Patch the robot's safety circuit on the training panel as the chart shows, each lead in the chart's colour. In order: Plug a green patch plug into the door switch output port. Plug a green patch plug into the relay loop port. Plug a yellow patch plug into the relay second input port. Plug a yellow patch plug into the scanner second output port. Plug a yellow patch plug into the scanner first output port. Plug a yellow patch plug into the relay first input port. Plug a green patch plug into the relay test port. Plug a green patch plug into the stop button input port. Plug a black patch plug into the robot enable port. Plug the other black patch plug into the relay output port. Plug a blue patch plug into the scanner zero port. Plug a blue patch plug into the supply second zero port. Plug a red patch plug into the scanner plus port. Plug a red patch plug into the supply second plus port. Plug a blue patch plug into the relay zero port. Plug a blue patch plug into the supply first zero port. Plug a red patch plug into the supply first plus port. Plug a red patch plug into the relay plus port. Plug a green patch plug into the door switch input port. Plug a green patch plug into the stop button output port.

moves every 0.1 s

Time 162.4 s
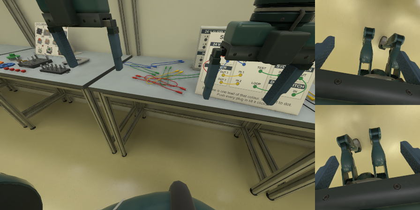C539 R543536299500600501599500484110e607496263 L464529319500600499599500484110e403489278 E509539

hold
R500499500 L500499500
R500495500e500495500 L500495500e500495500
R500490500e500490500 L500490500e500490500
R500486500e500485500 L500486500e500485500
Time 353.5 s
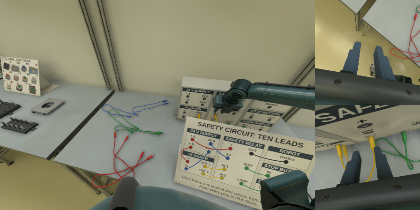C540 R584606364510591541597500477025e624539285 L383560279489589544597500524025e378532183 E487540

R473443498490501502500
R471443500488501502500
R470445500489502502500e479474524
R471455500492508502500
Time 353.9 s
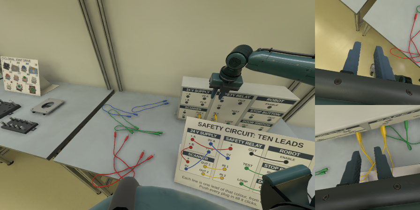C540 R572582364507596527597500475025e618530293 L383560279489589544597500524025e378532183 E487540

R474468499496514501500
R477485498500521500500
R480497497503527498500
R482506496505530496500
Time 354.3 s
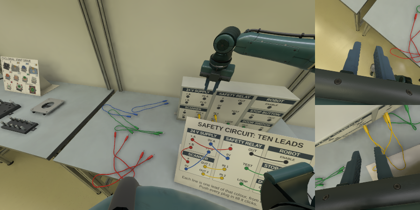C540 R562573363514596522585500447025e609524300 L383560279489589544597500524025e378532183 E487540

R483509496506531495500e477491517
R484509496505530495500e476491517
R486506496504526496500e478494515
R490505497503519497500e483497511
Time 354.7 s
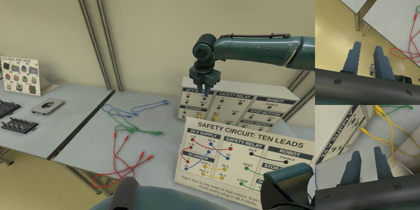C540 R555577361530593520555500417025e600521307 L383560279489589544597500524025e378532183 E487540

R495504498502511498500
R498501499501505499500
hold
hold
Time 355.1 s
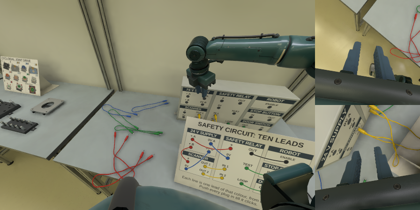C540 R553577360533592518546501411025e597521309 L383560279489589544597500524025e378532183 E487540

hold
B502505500
B506512500
B510520500
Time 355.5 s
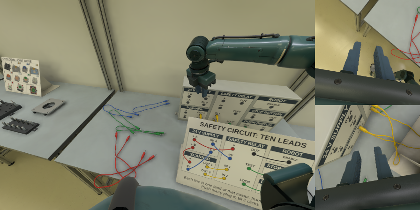C540 R553577360533593518546501411025e597521309 L383559279489589544597500524025e378532183 E487540

B513526500
B515530501
B516531501
B515529501
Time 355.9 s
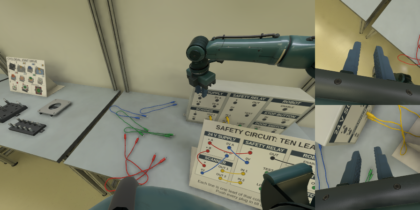C540 R553577360533593518546501411025e599521308 L383560279489589544597500524025e380532183 E487540

B512524500
B509517500
B505509500
hold
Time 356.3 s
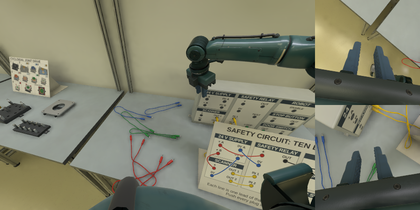C540 R553577360534592518546500411025e597521309 L383560279489589544597500524025e378532183 E487540

hold
hold
hold
hold
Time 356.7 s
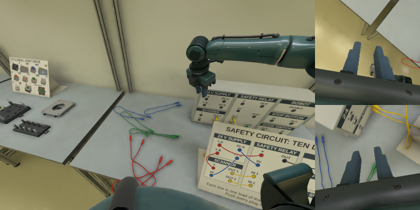C540 R553577360533593518546501411025e597521309 L383560279489589544597500524025e378532183 E487540

E497500
E479500
E450500
E420500
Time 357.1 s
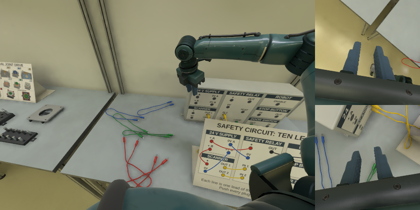C540 R538577365531593522556501417025e587521319 L378560265484589543594500535025e384532169 E481540

E405500
E411500
E438500
hold
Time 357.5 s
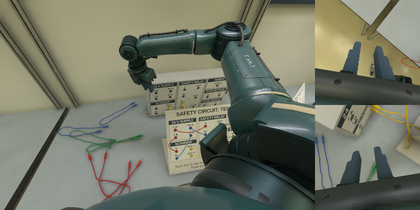C540 R489577369522593531581501442025e551521343 L373560220471589535576500565025e411532132 E461540

hold
hold
hold
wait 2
R496502495500502500500
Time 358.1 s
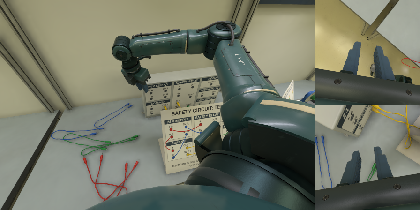C540 R485577369521593532583501444025e548521344 L374560217470589534575500567025e414532130 E459540

R490504488500504500500
R481509478499507500500
R475516471499510501500
R472528470499514501500
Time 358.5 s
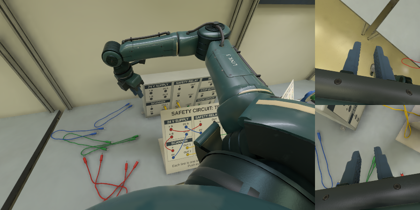C540 R478581361523593529577500436025e539521345 L374560217470589534575500567025e414532130 E459540

R472539472500518500500e457513499
R475551478501520498500e454519497
R479558483502521497500
R485562488504519494500
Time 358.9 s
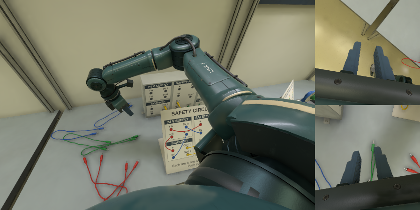C540 R467602351533592522555500416025e520530344 L374560217470589534575500567025e414532130 E459540

R490561492506516490500
R495556495506512489500
R499549497505508489500e465533482
R501537499504504493500e477525486
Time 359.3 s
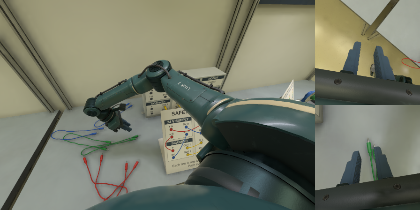C540 R464626348552583520537499407025e503546337 L374560217470589534575500567025e414532130 E459540

R500524500502501497500
R500512500
hold
hold
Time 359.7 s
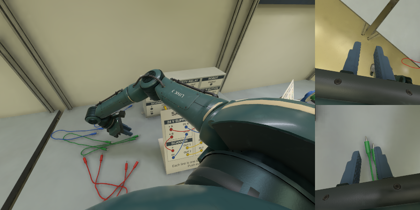C540 R464633348554581521536500407025e500551335 L374560217470589534575500567025e414532130 E459540

hold
R504503503500500500490
R510507506
R518512510
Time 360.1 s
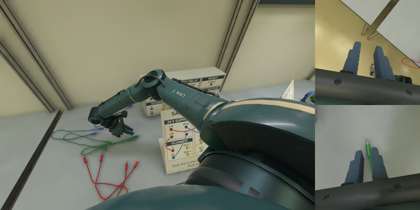C540 R467635350554581521537500407015e501552336 L374560217470589534575500567025e414532130 E459540

R523516512500501500500
R524519512
R520518511
R513516507500501500500
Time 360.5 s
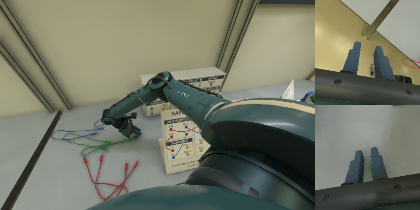C540 R476642355554581520536500407015e508555339 L374560217470589534575500567025e414532130 E459540

R506514503
R501510501
R499507500
R498503502e496499498
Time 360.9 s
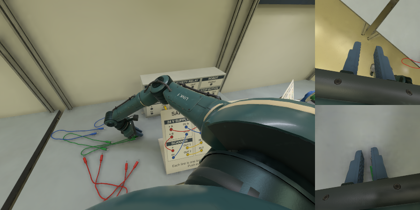C540 R477646355555581520535500406014e508558338 L374560217470589534575500567025e414532130 E459540

R497501505
R494501509
R493500511500500500510
R493498512
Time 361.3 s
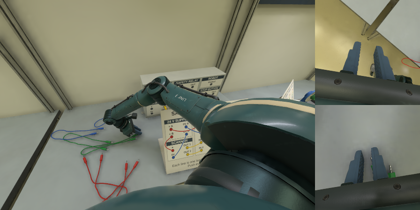C540 R475646359555581520535500406020e506558337 L374560217470589534575500567025e414532130 E459540

R494495509
R494488501500498500500
R491481494501495501500
R485477487501491501500
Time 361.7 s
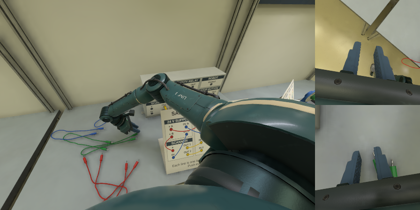C540 R471640359553582523539501408024e505556337 L374559217470589534575500567025e414532130 E459540

R479477483500488500500
R480482484500488499500
R484487488500491500500e491489496
R492493494e493492497
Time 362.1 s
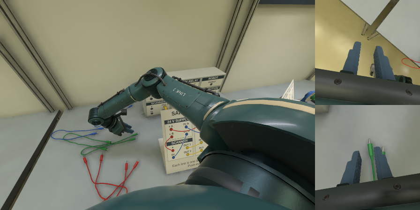C540 R464633353549581531553501415024e501550336 L374560217470589534575500567025e414532130 E459540

Re498497499
hold
hold
R502506501500501499496
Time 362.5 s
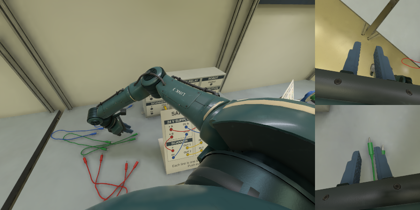C540 R464633353549581531553501415023e501550336 L374560217470589534575500567025e414532130 E459540

R505513502
R508521503499503500500
R510525505499504500500
R508524504500503500500
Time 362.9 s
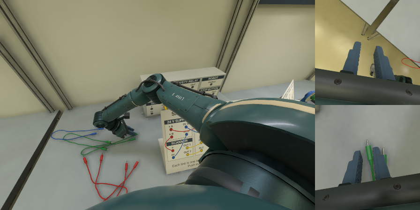C540 R467642354551581528549499413020e501555335 L374560217470589534575500567025e414532130 E459540

R505518502
R502512501
R502507501
R501504500
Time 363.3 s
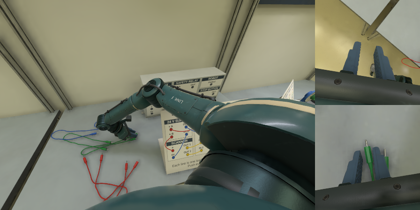C540 R468646355551581528548500413020e501559334 L374560217470589534575500567025e414532130 E459540

hold
hold
R501503500499500500480
hold
hold
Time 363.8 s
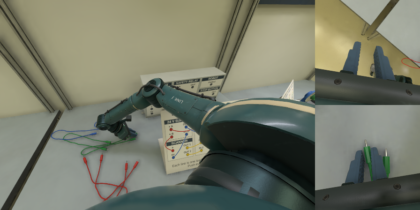C540 R468646355551581528548500413011e501559334 L374560217470589534575500567025e414532130 E459540

hold
hold
hold
hold
hold
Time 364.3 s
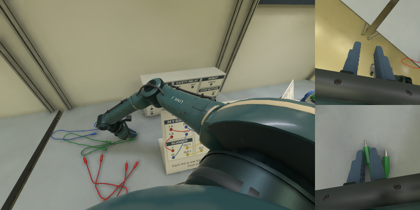C540 R468646355551581529549500413010e501559334 L374560217470589534575500567025e414532130 E459540

R502499499
R502494499
R501484500499501501500e505485506
R501476500498502503500e511479510
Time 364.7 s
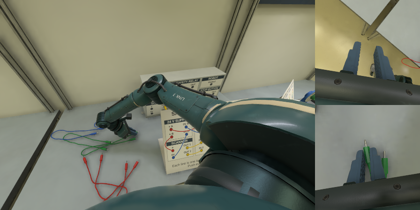C540 R468642355550582527548500412010e502556335 L374560217470589534575500567025e414532130 E459540

R503472502495504509500e524475517
R505471504492507514500
R508472507490509521500
R510474509489510526500
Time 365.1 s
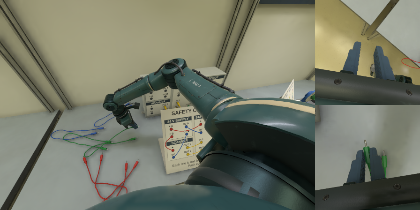C540 R471629357530595513539500408010e518546344 L374559217470589534575500567025e414532130 E459540

R510475511489510528500
R511475512489509527500
R516476513491504523500e563493500
R524479515494498516500
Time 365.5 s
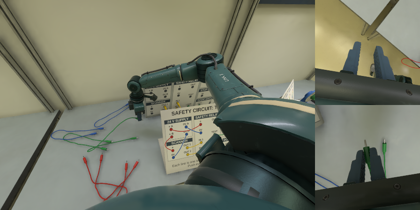C540 R477619362494600498531499405010e547542347 L374560217470589534575500567025e414532130 E459540

R535483517498489506500
R545488518501481497500
R552490520505475491500
R556491521507472489500
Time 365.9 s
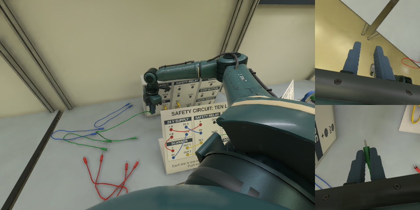C540 R497614370499600500557500418010e563541344 L374560217470589534575500567025e414532130 E459540

R556491522509471488500e530494489
R556492523511471489500e531496487
R555492524512471490500e537498482
R554491524512471492500
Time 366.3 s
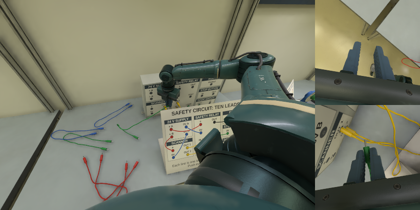C540 R521610380511598519587500450010e578539338 L374560217470589534575500567025e414532130 E459540

R552491524513471494500
R552491524514471495500
R551490524515470496500
R549490523515471498500
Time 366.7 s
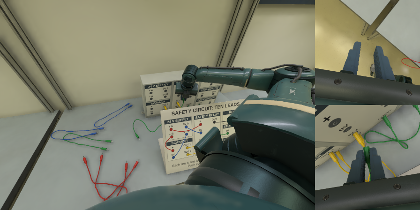C540 R544606390504591542600500491010e598544324 L374559217470589534575500567025e414532130 E459540

R546493521514473500500
R541498519512476501500
R530505515509482501500
R519514510506488501500e508506485
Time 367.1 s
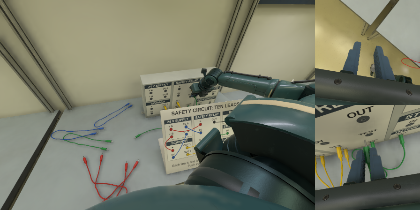C540 R559606398487583555597500522010e609548308 L374559217470589534575500567025e414532130 E459540

R509520506503494500500
R502521503
R499517501
R499510500500500500500
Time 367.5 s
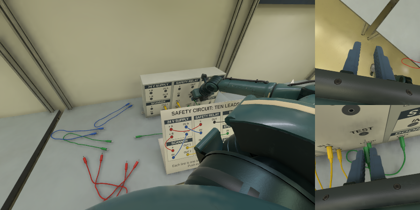C540 R561614399486582556597500526010e609548308 L374559217470589534575500567025e414532130 E459540

R500504500
hold
hold
hold
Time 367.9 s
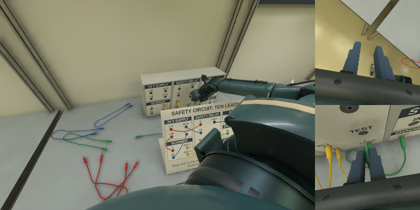C540 R561615399485582556597500526010e609548309 L374559217470589534575500567025e414532130 E459540

R500500500
hold
R500501501
R499501503501500501500
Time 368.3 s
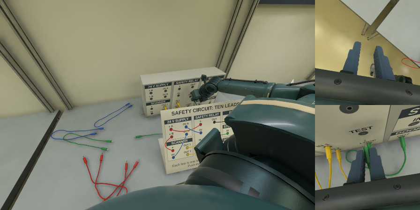C540 R560615399485581556597500526010e609548309 L374559217470589534575500567025e414532130 E459540

R498501505502500501500
R498500505
R498500505
R499500506
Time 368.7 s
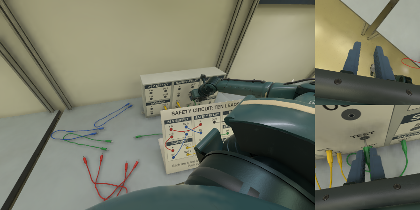C540 R560615401485580557597500526010e608548310 L374559217470589534575500567025e414532130 E459540

R499500506
R499500506
R499500506
R498499507
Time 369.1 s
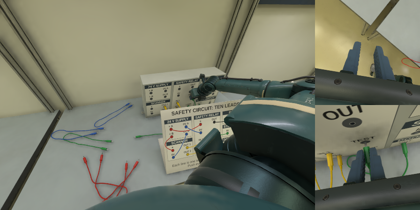C540 R559615403485581557597500526010e607547313 L374560217470589534575500567025e414532130 E459540

R498499508
R498499508
R498499509
R498499511
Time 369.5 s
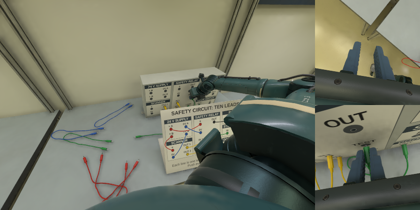C540 R559615405485581556597500526010e605547315 L374560217470589534575500567025e414532131 E459540

R497499512
R498499511
hold
hold
hold
